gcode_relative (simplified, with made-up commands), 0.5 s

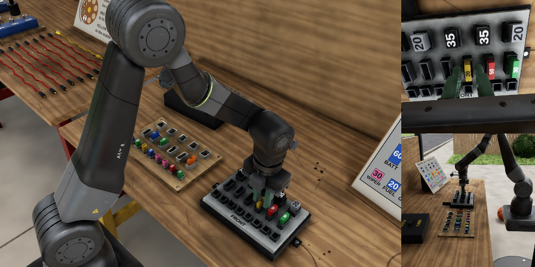R 479 -190 73, 0 0 -100, -1 -100 0, 22. Base. Camera -56 -493 795, 55 54 -64, 70 -72 -1

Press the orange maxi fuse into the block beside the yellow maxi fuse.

G91 G1 X-0.9 Y17.4 Z23.2
